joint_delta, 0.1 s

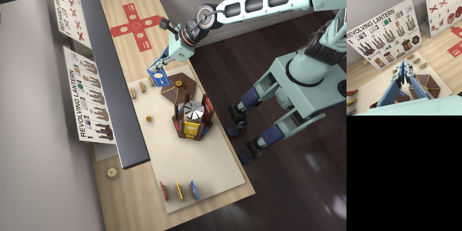R joints -36 28 -65 113 -113 -25 -53, 607 -180 267, 61 -21 -77, -33 -94 0, 2. Torso joints 406. Base. Camera 692 307 893, -12 -40 -91, -94 34 -3

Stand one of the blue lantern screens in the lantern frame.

R554426565534551503332498 B500500500
